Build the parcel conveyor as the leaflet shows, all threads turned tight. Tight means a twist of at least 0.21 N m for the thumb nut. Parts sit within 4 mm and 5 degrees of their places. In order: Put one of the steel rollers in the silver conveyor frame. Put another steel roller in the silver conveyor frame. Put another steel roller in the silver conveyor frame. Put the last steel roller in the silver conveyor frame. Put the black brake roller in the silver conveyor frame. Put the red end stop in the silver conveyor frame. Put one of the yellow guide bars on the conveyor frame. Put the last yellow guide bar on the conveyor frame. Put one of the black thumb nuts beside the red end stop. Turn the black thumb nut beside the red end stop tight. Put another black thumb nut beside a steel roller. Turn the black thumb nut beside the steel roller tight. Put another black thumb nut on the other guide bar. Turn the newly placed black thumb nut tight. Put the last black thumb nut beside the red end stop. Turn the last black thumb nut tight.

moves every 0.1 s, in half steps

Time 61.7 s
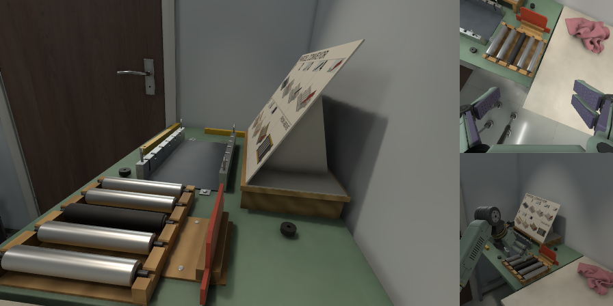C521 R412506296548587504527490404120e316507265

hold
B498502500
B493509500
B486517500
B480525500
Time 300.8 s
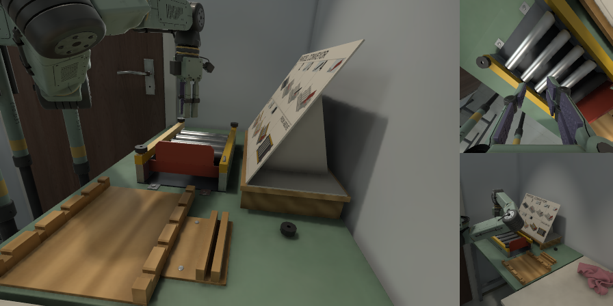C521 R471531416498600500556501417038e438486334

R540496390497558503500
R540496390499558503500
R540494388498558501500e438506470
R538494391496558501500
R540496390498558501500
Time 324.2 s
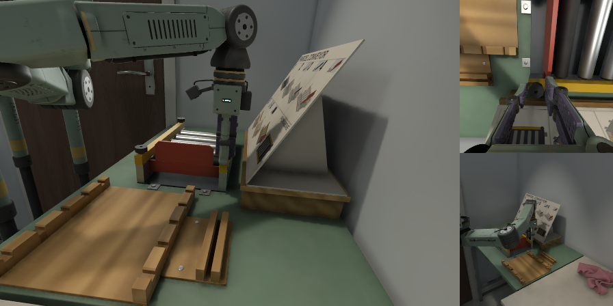C521 R500543366500600500505500600032e423499321

hold
R500500500500500500500
hold
hold
R500500500500546500488
R500500500500592500500
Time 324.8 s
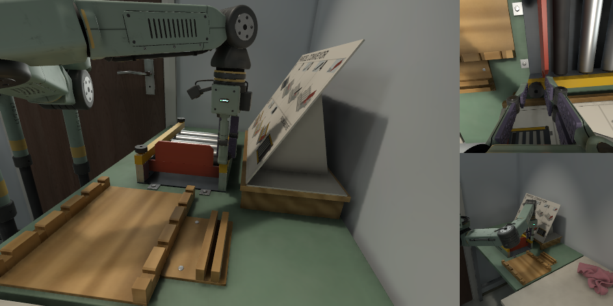C521 R500543366500600500528500596028e423498322

R500500500500608500500
R500500500500610500500
R500500500500612500500e490460509
R500500500500610500494
R500500500500610500500e496482506
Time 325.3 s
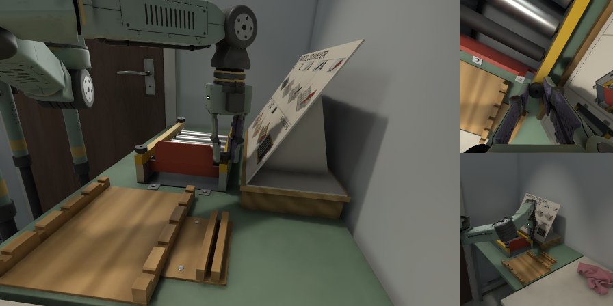C521 R500544366501600500597499526025e421489324

R498500501500612500500e498498501
R498500501500612500500e498498501
R497500499501608502500e499504498
R497500499501610502500
R497500499501610502500e499504498
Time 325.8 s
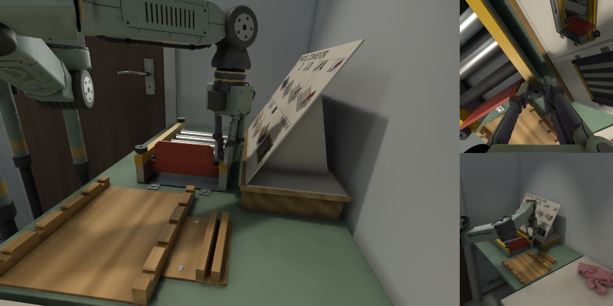C521 R500544366501600500571499429025e420488324

R496500501501610502500e499504498
R496500501501610502500e499504498
R496500501501608502500e499504498
R496500501501610502500e497498499
R496500501501612502500e499504498
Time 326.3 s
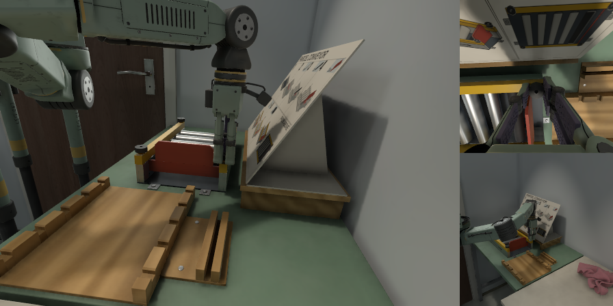C521 R500544366501600499475500403025e421488324

R496500501503610501500
R496500501503608501500e499506498
R497500503500596500510e501510496
R497500503500518500507
R497500503501434502500
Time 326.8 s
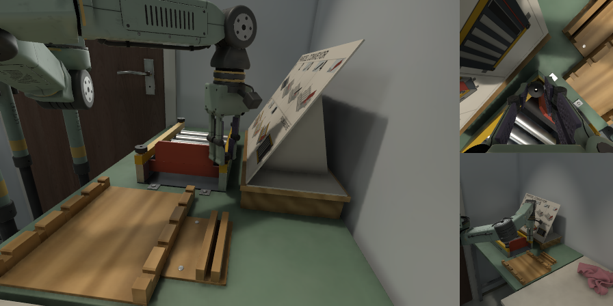C521 R500544366501600499427500432032e421489324

R500500500501396502500
R500500500502388499500
R500500500502390499500
R500500500500388500500
R500502500498390501500e503514497
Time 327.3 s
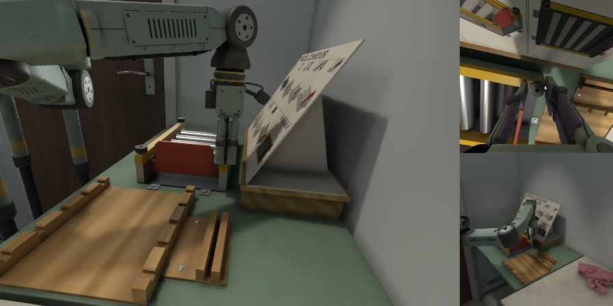C521 R500544366500600500521500402032e423498322

R500500500499392498500e500500500
R500500500500390500500
R500500500500390500500e500500500
R500500500500388500500e496490501
R500498500500390500500
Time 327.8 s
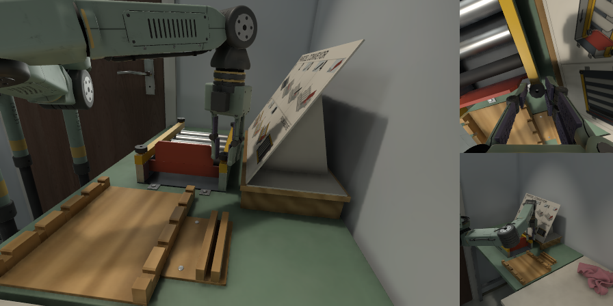C521 R500543366500600500595500469032e423498322

R500500500500390500500e500500500
R500502500500392500500e498494501
R500500500500390500500
R500500500500388500500e500500500
R500500500500388500500e496490501
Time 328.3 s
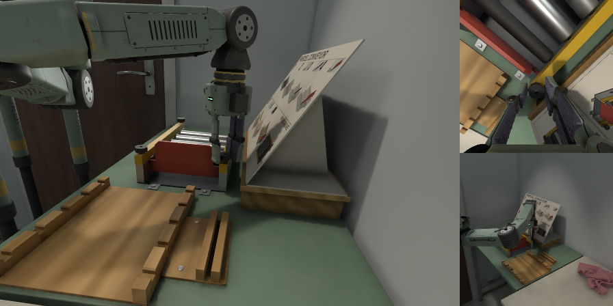C521 R500544366500600500576500565032e423499321

R500498500500388500500
R500500500500388500500e498496501
R500502500500396500500e496490501
R500500500499436498500
R500500500499476498500
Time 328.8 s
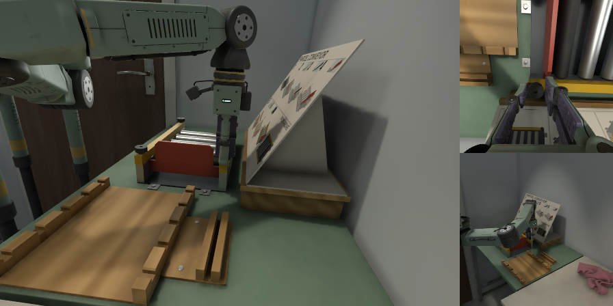C521 R500544366501600500505500600032e423498322

hold
hold
R500500500501546502488
R500500500501592502500
R500500500500608500500
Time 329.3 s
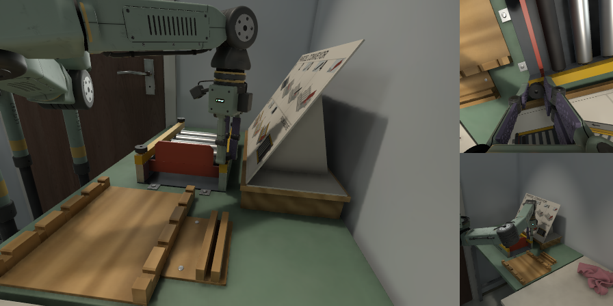C521 R500544366500600500547500588027e422495322

R500500500500610500500
R500500500500610500500
R500500500500612500492
R500500500500610500500e497488503
R500500500500610500500e498496501
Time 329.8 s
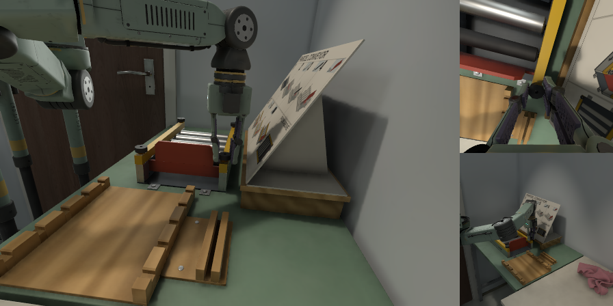C521 R500544366500600500600500505026e421489324

R497500499500610500504e499504498
R497500499500610500500e499504498
R497500499500612500500e496494501
R497500499501610502500e500500500
R497500499501610502500
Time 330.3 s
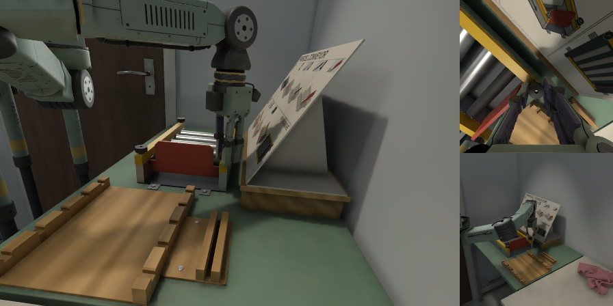C521 R500544366501600500555500416026e420488324

R496500501501612502500e502504499
R496500501501610502500e502504499
R498498501501610502500e502504499
R498498501501608502500e502504499
R498498501500610500500e500498500
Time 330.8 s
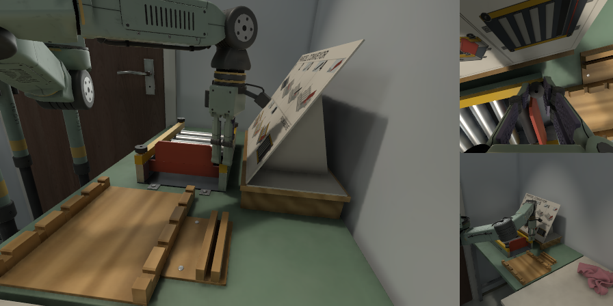C521 R500544366501600500456500410025e420489324

R498498501500612500500e502502499
R498498501501594502510
R498498501501520502507
R498498501500436500500
R500500500500396500500
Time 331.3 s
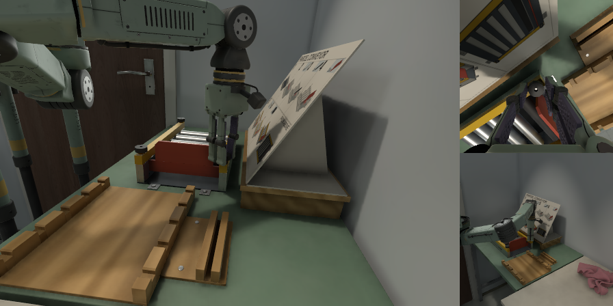C521 R500544366500600500443500418032e421490323

R500502500500390500500
R501500502500390500500
R500500500500388500500e510538493
R500500500500390500500
R500502500499390498500e500502500
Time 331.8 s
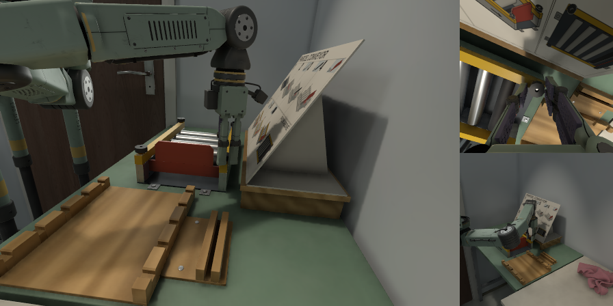C521 R500544366500600500541500409032e423499321

R500500500499388498500
R500498500500390500500e500500500
R500500500500390500500e499490503
R500502500500390500500
R500500500500390500500e504508499
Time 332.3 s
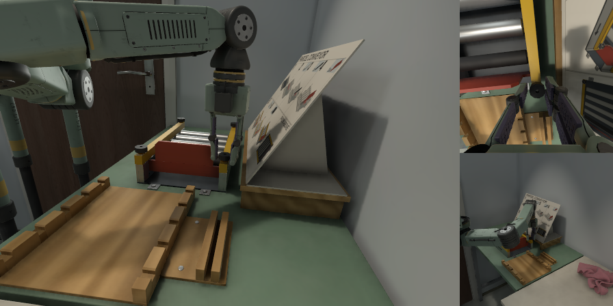C521 R500544366500600500599500489032e423499321

R500500500500392500500e498494501
R500500500500388500500
R500500500500388500500e502506499
R500500500500392500500e496490501
R500500500499392498500
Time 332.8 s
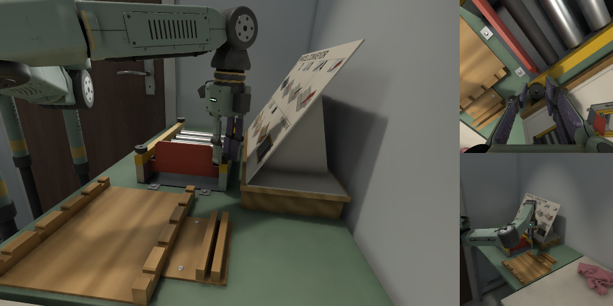C521 R500544366500600500560500580032e423498322

R500500500499388498500e502506499
R500500500500398500500e499488503
R500500500500436500500
R500500500500478500500
hold
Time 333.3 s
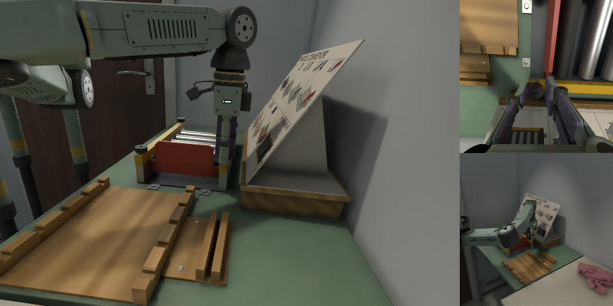C521 R500544366500600500505500600032e423498322

hold
R500500500500546500488
R500500500500592500500
R500500500500610500500
R500500500500610500500e490462509
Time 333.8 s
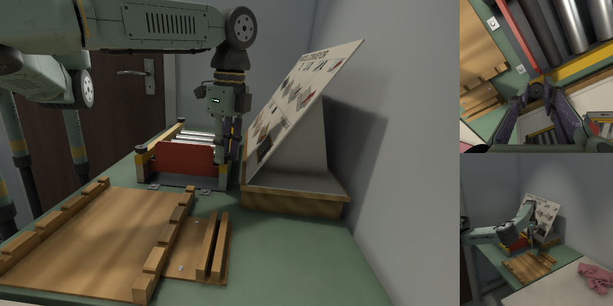C521 R500544366500600500564500577026e422494322

R499500503500610500500
R501500502500610500500
R501500502500610500493e498494501
R500500500500610500504
R500500500502610499500e501508497
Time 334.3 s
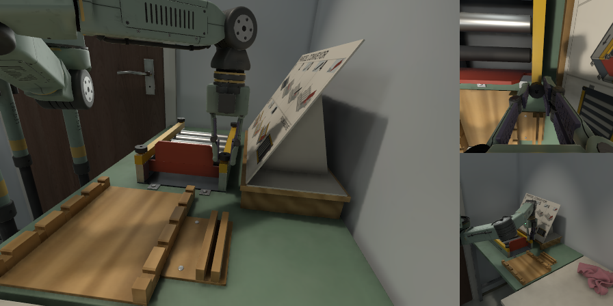C521 R500544366500600499599499483025e420487324

R500500500502608499500
R500500500500608500500e500502500
R498500501501610502500e502504499
R498500501501610502500e500498500
R498500501501608502500e501504497
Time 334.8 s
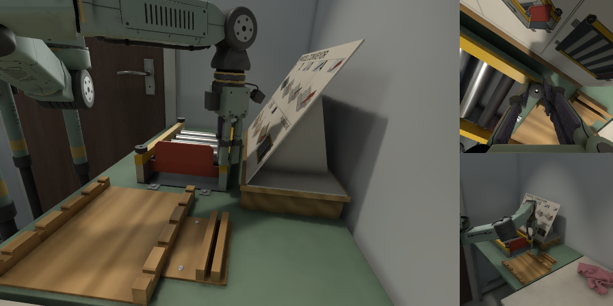C521 R500544366501600500537500407025e420488324

R498500501501610502500
R498498501501612502500e502506499
R498498501500612500500e499504498
R498498501500610500500e499504498
R496498501501610502500e499502498
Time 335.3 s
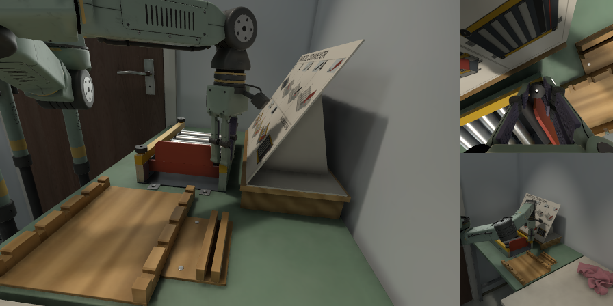C521 R500544366501600499439500421025e420488324

R496498501503594501510
R496498501501518502507
R498500501500436500500
R502502499500396500500
R501502497500390500500
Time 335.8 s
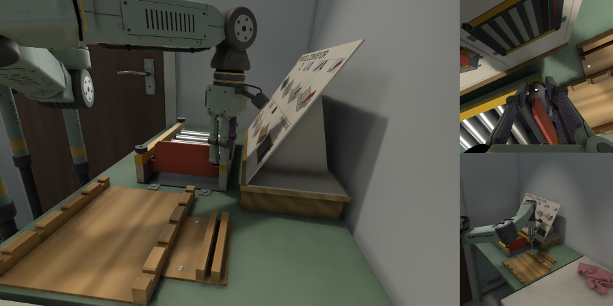C521 R500544366500600500460500408032e421491323

R500498500500388500500
R500500500500388500500
R500500500500390500500
R500502500500392500500e504512499
R500500500500392500500e500500500
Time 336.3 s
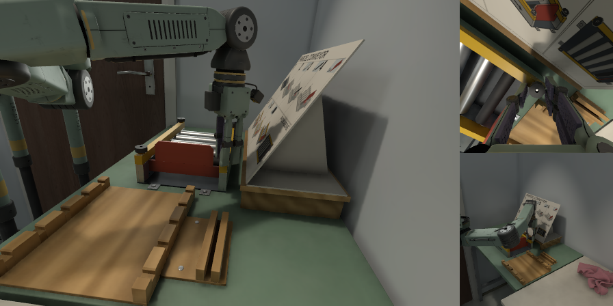C521 R500544366500600500559500419032e423498322

R500500500500392500500
R500500500500390500500e500500500
R500500500500388500500e496492501
R500498500499388498500
R500500500500390500500e499504498
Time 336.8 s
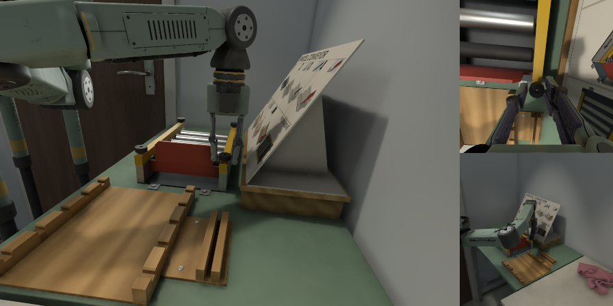C521 R500544366501600500600499509032e423499321

R500502500500388500500e498494501
R500500500500388500500
R500500500500390500500e500500500
R500500500500388500500e498492501
R500498500500388500500
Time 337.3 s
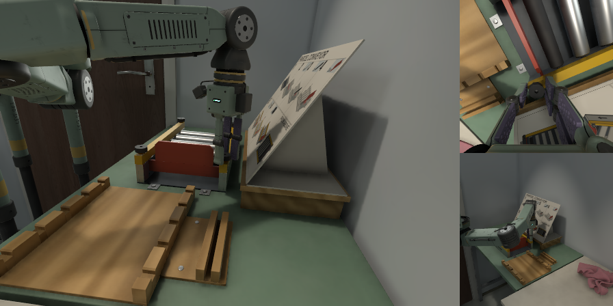C521 R500544366500600500542500591032e423498322

R500500500500398500500
R500502500500436500500
hold
hold
hold
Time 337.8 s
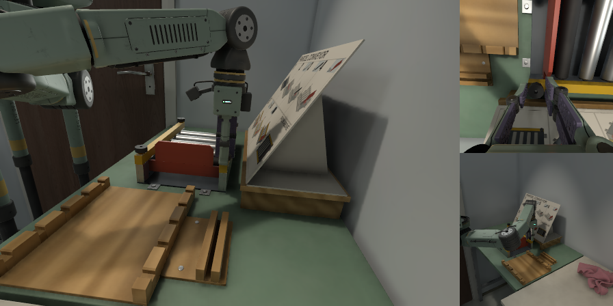C521 R500544366500600500505500600032e424502321

R500500500500546500488
R500500500500592500500
R500500500500610500500
R500500500500610500500
R500500500500608500500
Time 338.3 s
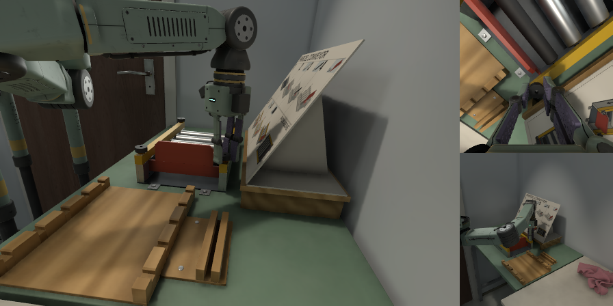C521 R500544366500600500578500562025e422496322

R500500500500608500500e490462509
R500500500500612500494
R500500500500612500500
R500500500500612500500e499492503
R498500501500612500500
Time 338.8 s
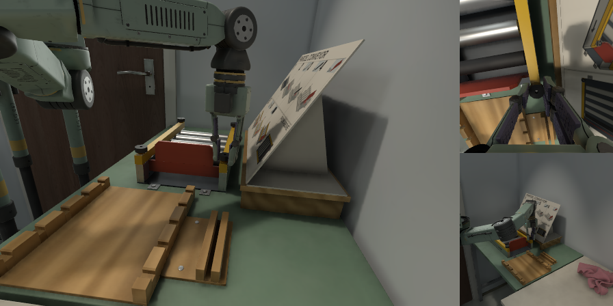C521 R500544366501600500593499464025e420488324

R497500499501610502500e500500500
R497500499501610502500e501508497
R497500499501612502500e500500500
R497500499501608502500e501506497
R496500499501610502500
